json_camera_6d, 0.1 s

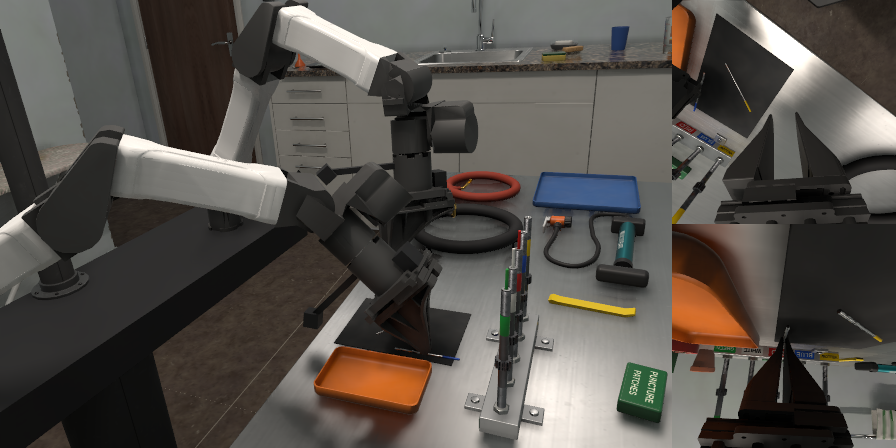R 112 160 715, 73 68 -1, 38 -39 84, 2. L 82 39 837, 8 97 23, -24 -21 95, 26. Camera 449, -8 -92 -39
{"right": {"position": [0.112, 0.160, 0.715], "rotation": [-0.572, 0.614, 0.544, 0.376, -0.392, 0.839], "gripper": 0.002}, "left": {"position": [0.082, 0.039, 0.837], "rotation": [-0.967, 0.135, -0.216, -0.240, -0.205, 0.949], "gripper": 0.026}}

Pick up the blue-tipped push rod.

{"right": {"position": [0.110, 0.152, 0.715], "rotation": [-0.578, 0.615, 0.536, 0.360, -0.397, 0.844], "gripper": 0.000}, "left": {"position": [0.079, 0.033, 0.833], "rotation": [-0.976, 0.092, -0.198, -0.211, -0.161, 0.964], "gripper": 0.026}}
